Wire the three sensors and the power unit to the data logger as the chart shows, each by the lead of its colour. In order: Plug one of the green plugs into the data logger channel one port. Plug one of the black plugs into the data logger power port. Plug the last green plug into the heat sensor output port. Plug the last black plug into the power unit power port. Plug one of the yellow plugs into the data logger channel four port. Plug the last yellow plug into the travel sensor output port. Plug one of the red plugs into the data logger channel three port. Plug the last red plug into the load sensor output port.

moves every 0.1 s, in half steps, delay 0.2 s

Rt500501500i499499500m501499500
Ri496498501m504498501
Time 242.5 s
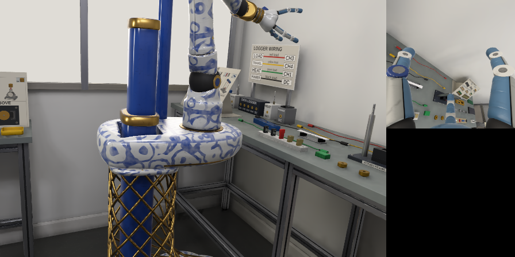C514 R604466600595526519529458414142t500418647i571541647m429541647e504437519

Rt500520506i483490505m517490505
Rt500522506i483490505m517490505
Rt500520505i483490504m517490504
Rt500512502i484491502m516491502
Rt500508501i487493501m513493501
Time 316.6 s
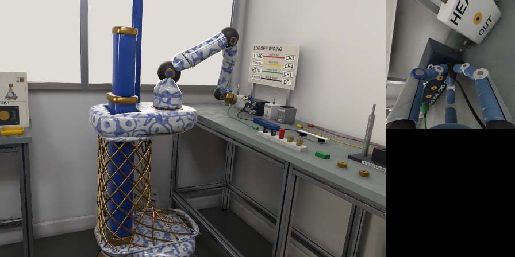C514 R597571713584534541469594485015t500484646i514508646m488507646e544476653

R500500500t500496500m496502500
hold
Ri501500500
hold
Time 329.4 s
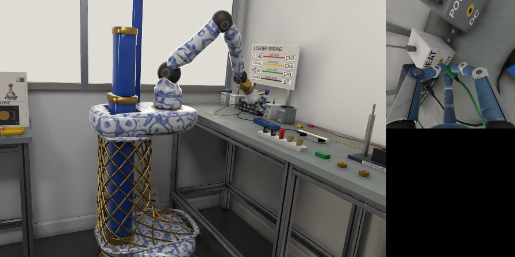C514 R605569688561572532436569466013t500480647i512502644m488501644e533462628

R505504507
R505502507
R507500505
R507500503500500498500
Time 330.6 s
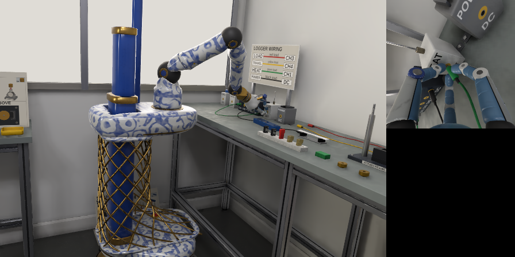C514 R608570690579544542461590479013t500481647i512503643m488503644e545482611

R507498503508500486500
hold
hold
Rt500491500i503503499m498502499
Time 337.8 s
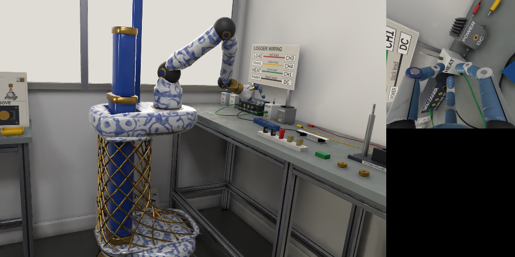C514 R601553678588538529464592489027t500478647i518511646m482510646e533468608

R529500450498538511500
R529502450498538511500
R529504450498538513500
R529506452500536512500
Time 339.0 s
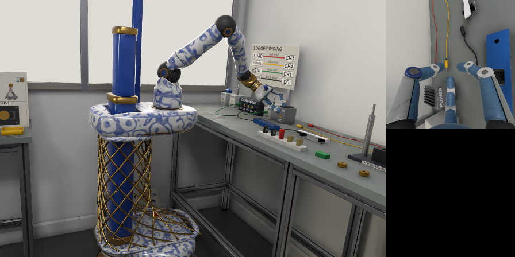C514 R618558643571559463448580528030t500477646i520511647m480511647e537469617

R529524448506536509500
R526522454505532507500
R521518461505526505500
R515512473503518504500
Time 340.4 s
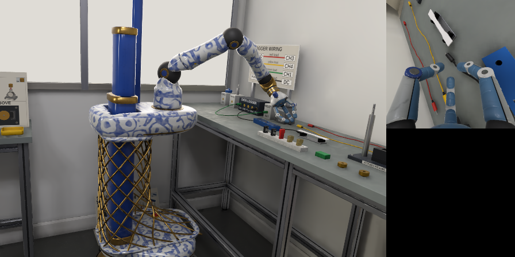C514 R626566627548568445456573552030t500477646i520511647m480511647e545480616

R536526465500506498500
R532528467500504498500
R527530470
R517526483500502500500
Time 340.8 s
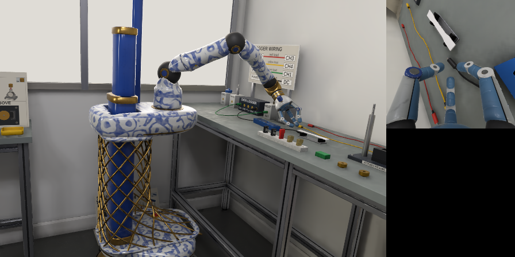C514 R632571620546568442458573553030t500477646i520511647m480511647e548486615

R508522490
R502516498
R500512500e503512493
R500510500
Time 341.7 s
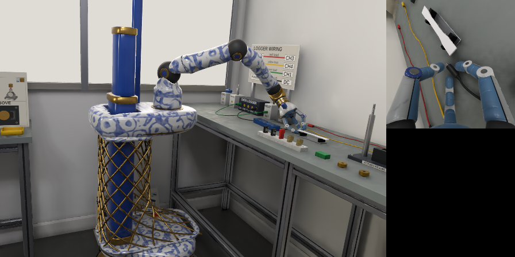C514 R635577617545568442458573554027t500477646i519508645m481508645e550491615

Ri489497497
Ri496500499m504500499
Ri498504501m503504501
hold
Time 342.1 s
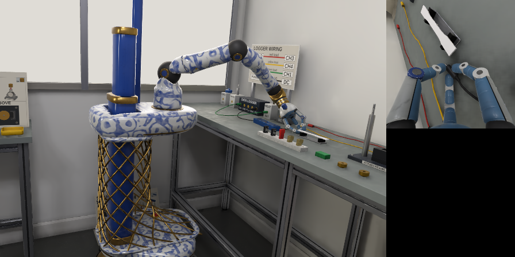C514 R636577616545568442458573554015t500481646i513504645m487504645e551492614

Ri499504501m502504501
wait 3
Ri484494491m516494491
hold
hold
Ri486498493m514498493
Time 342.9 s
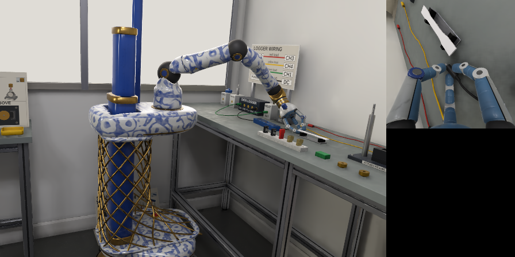C514 R636578616545568442458573554013t500481646i513502645m488502645e551492614

hold
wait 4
R500492500
R498486500
R496474503
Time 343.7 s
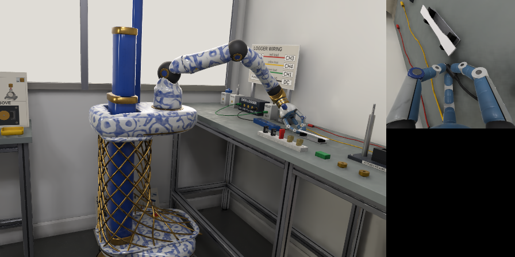C514 R636577616545568442458573554013t500481646i513502644m488501644e550491614

R495466507
R492460512
R490462512
R493476507
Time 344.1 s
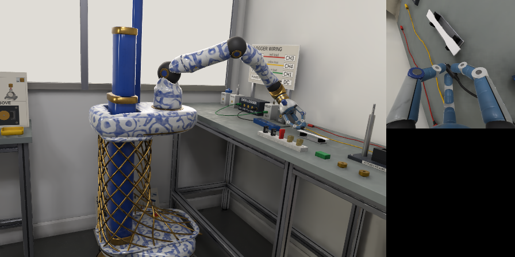C514 R634570618545568442458573554013t500481646i513502644m488501644e548487615

hold
hold
hold
R484484511500492500500
R466466525500484500500
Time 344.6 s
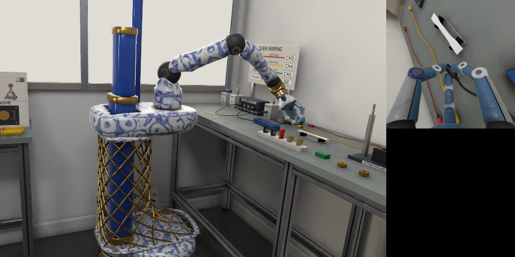C514 R634568619545568442458573554013t500481646i513502644m488501644e548485615

R446448537502476502500
R437440543503470504500
R429438546503466504500e429424481
R424440551503464504500e422426484
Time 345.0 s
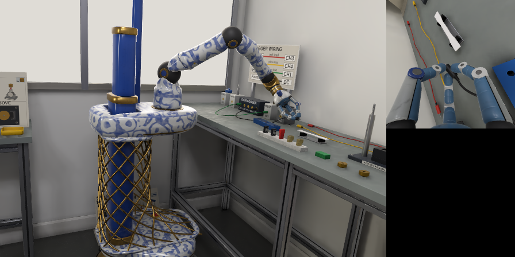C514 R626560625552568449451573548013t500481646i513502644m488501644e538472613

R424442551503462504500e415428494
R423444553503462504500e411430501
R423450553501462504500
R423456553501462504500
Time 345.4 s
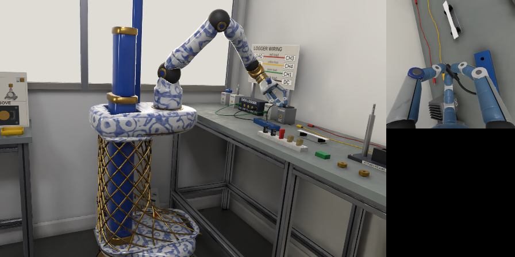C514 R610547636563570466439572534013t500481646i512502644m488501644e520456611

R425460553503462506500e397444524
R428466552503462506500e399454527
R446480547501460504500e424472517
R471496540500460502500
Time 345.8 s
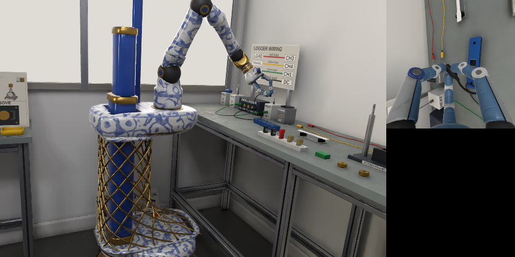C514 R593537650568572487430570514013t500481646i512502644m488501644e499444617

R507516527500462502500
R536532518502460502500
R554544514502460502500
R561552511502462500500
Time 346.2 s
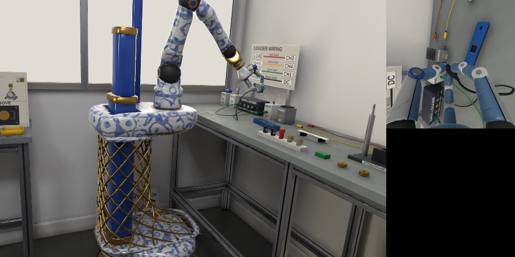C514 R591539657569572503428569496013t500481646i512502644m488501644e499446612

R561560511500462500500e584570437
R561566509500464500500
R554566508502472498500
R547564509502478498500
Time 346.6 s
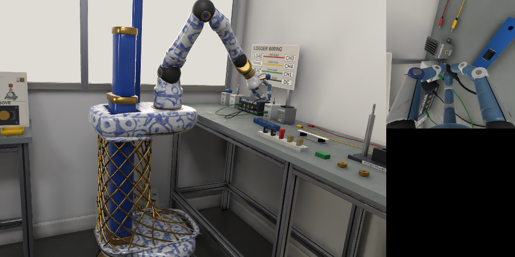C514 R604551659564573522431568476013t500481646i512502644m488501644e517459600

R536556507
R525546505500496500500
R515528503
R508514500
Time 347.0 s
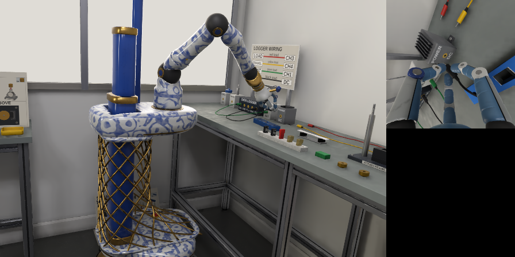C514 R612564662561573531435568467013t500481646i512502644m488501644e528472596

hold
hold
R500500500
hold
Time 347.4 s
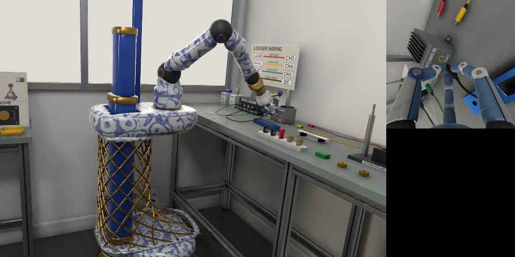C514 R614567662561573531435568467013t500481646i512502644m488501644e529474595

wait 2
R507504505
R512508508
R516510509
R514508510
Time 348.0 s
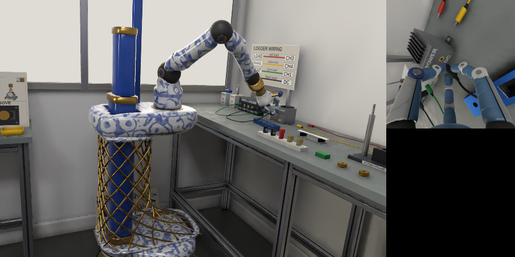C514 R615568662561573531435568467013t500481646i512502644m488501644e531475595

R512508510
R508506509
R505504507
R507502505
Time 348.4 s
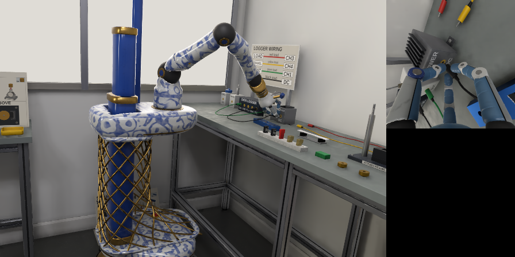C514 R618569664561573531435568467013t500481646i512502644m488501644e534477597

R507502503
R505502503502500498500
R502502502506498487500
R502502502512498475500
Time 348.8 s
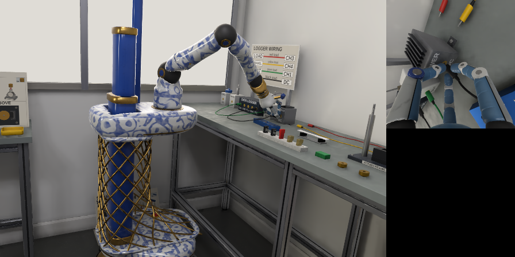C514 R619570665562572531435569467013t500481646i512502644m488502644e535478597

R504500499518500468500
R506498499520500466500
R504500501520500466500
R505504505518500466500
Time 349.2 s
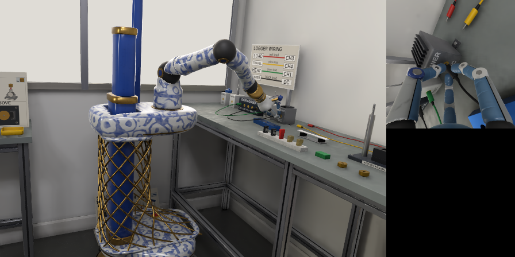C514 R619570665574556538450583474013t500481646i512503645m488503645e533500580

R505500503515502471500
R506496501512502477500
hold
R505500503
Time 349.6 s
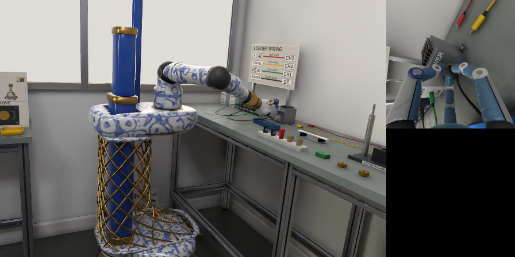C514 R620570665583537542467593483013t500481646i512504644m489503644e529524572

hold
hold
hold
R505502503
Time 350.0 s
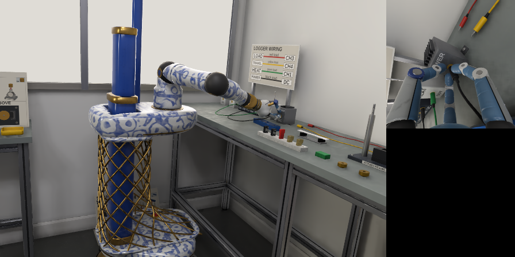C514 R620569665584535542469594484013t500481646i512503644m489503644e528526571

R505504505
R507500503
R509496502
R507498503
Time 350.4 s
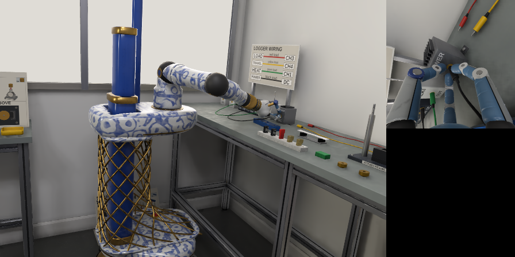C514 R620570665584534542469594484012t500481646i512503644m489503644e528527571

hold
R505502503
hold
hold
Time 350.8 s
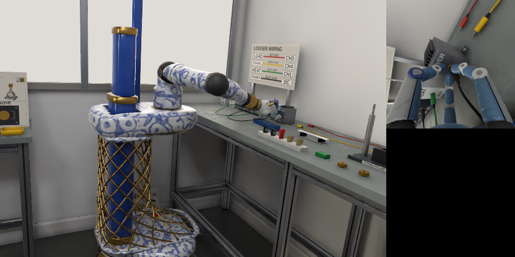C514 R620569666584534542469594484012t500481646i511503644m489502644e528527571

hold
Rt500491500i507504499m493504499
hold
Rt500492500i507504499
Rt500488502i507504499m493504499
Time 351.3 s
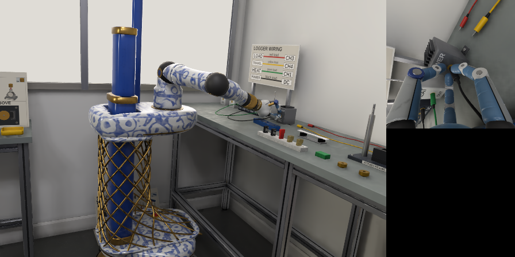C514 R621570666584534542469594484016t500479646i513504643m488503643e529527572

Rt500484502i507504500m493504500
Rt500481503i505503501m495503501
Rt500481503
Rt500483505i500500501m500500501
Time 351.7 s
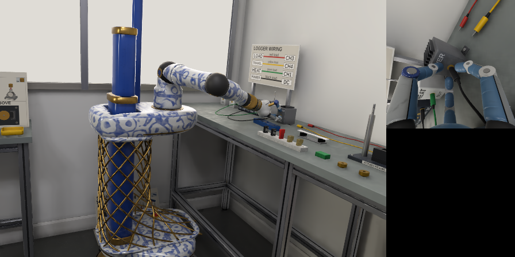C514 R621570666584534542469594485032t500473645i521508642m479508642e528527571

Rt500486505
Rt500492505
Rt500495505
Rt500497504
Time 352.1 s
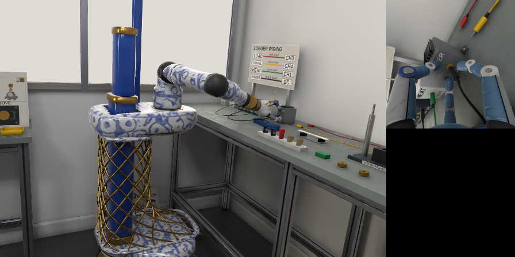C514 R620570665584534542470594485036t500470646i522509643m478509644e528527571

R507504505t500503499i502505503m499505503
R500512500t500508499i497502503m504502503
R493516497t500513499i493499503m507499503
R489508496t500513500i491496501m509496501
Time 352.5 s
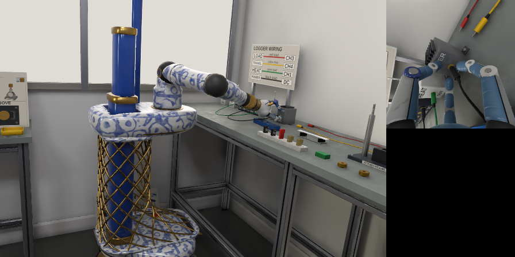C514 R620569665584533542470594485035t500473647i523511645m478511645e528528571

Rt500506499i490495500m510495500
Rt500505500i495498500m505497500
Ri495497500m504497500
Rt500505498i496497497m505497497
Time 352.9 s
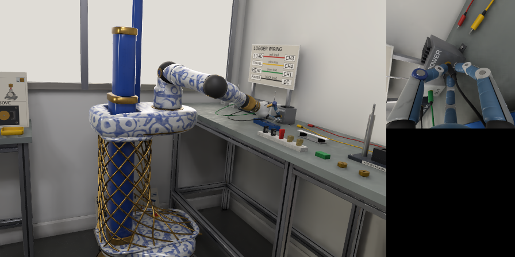C514 R619571665584534542470594485015t500486647i514508647m487508647e527529570

Rt500511494i487492492m514492491
Rt500514492i483490489m518490488
Rt500512493i486493491m514492491
R502500502i485492491m514492491
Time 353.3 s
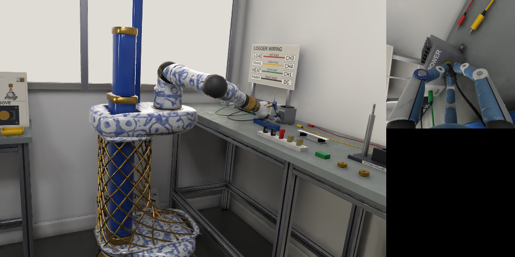C514 R619571665584534542469594484010t500488646i512507646m489506646e527528570

R505500503t500513493i484492490m515492490
R507498505t500514493i482490489m518490489
R510498508t500516491i480489487m520489487
R512500510i479488486m521488486
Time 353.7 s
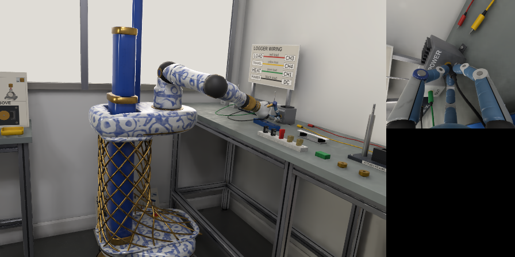C514 R619571665584534542469594485009t500489646i512507646m489506646e527528571

R514502510
R517500505i480487486m521488485
R519500503t500515491m522487484
R515504505t500516491i478486485m523487484
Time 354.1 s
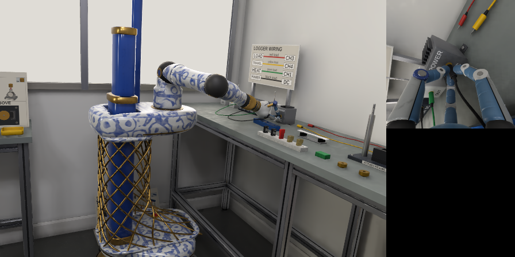C514 R620571666584534542469594485008t500490645i511508645m490507646e528528572

R512508508t500517490i477486484
R512506508500502500500i476485483m524486483
R511504506t500518489
Rm524485482
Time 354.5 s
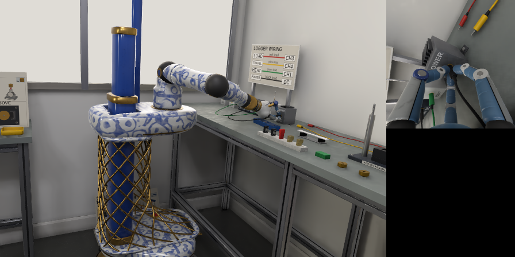C514 R621571666584534542470594485008t500490645i512507645m490507645e529528572

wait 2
R505504503
R498504500
R498502500
R500502500t500520488i475486482m525487482
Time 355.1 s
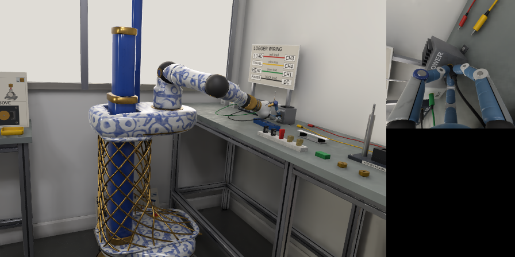C514 R620571666584534542469594485008t500489645i512507645m490506645e529528572

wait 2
Rt500510494i486493492m513493492
Rt500499500i499500500m500499500
Ri501500500m499500500
Rt500499500i501501500m499501500
Rt500499500i501501500m499501500
Rt500498500i502502500m498501500
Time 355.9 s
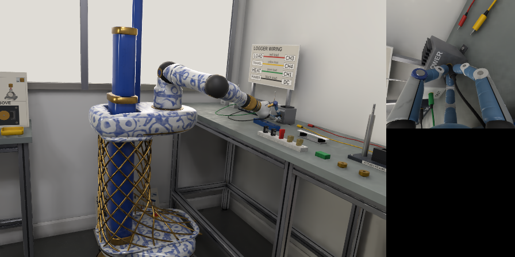C514 R620571666584534542469594485014t500486646i514507646m488506646e528529572

Rt500492500i506504500m493504500
Rt500491500
Ri504503501m495504501
Rt500497501m497502501
Rt500500501
hold
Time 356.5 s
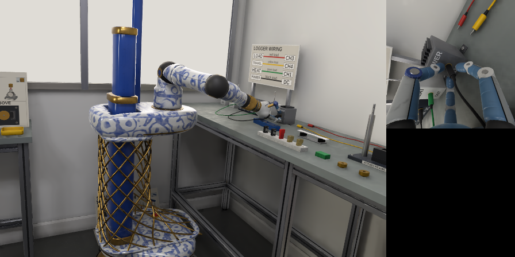C514 R620571666584534542469594485029t500477647i520512646m481511646e528529572

Rm499501500
R500498500
R498492498
R493484497
R487474494
R482462489
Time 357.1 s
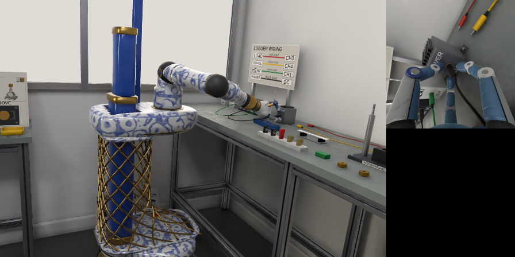C514 R620570666584534542469594485030t500477647i520512646m480511646e528527571

R473448485
R464438480
R462436481
R468440484
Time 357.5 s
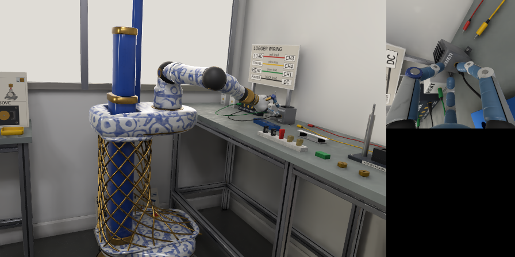C514 R614559663584534542469594485030t500477647i520512646m480512646e523517568

R480456490
R491478496
hold
hold
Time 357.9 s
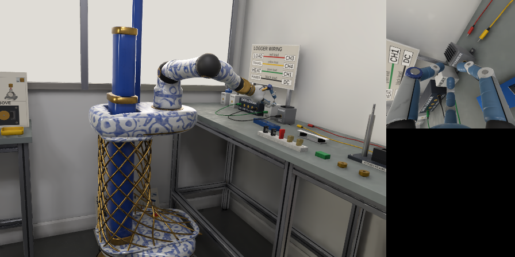C514 R609550660584534542469594485030t500477647i520512646m480512646e518508566

hold
B501496500
B504485500
B508471500
B510461501
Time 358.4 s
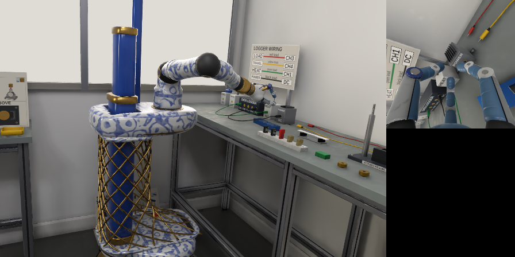C514 R610550660584534542469594485030t500477647i520512646m480512646e519508564

B511458501
B510463500
B507474500
B503488500
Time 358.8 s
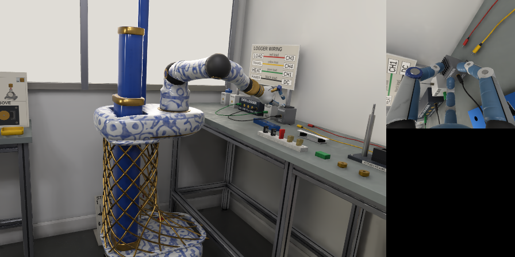C514 R621550647584534542469594485030t500477647i520512646m480512646e531508551

hold
hold
hold
hold
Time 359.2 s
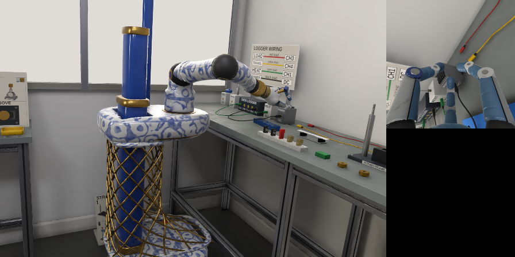C514 R624550644584534542469594485030t500477647i520512646m480512646e533508549

hold
R506502497498492502500
R513504493499484504500
R520506488497474505500
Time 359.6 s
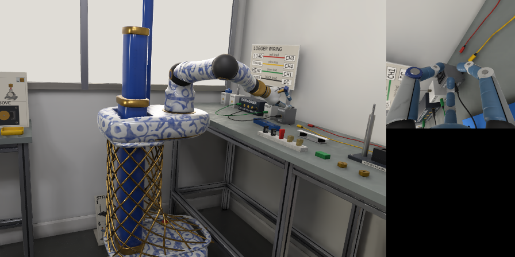C514 R624550643584535542469594484030t500477647i520512646m480512646e532507549

R524508485495468505500
R525510483495466507500
R526512485495466507500
R528512485495464505500
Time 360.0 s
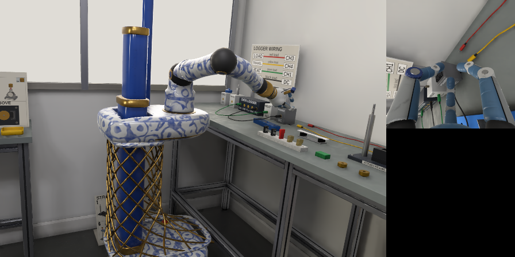C514 R628552641573539556470592476030t500477647i520512646m480512646e531499550

R528512485493464505500
R526514485493464505500
R526514487493466505500
R528516487493466505500
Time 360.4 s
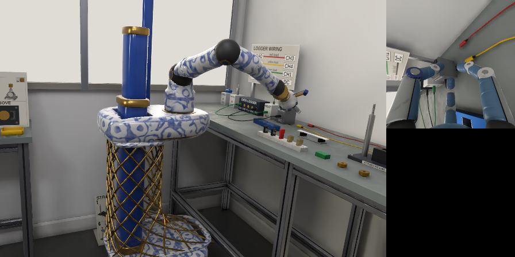C514 R634555639554544571474590464030t500477647i520512646m480512646e537493557

R526518487493466505500
R526520487493466503500
R526520487493464503500
R526520489490464502500
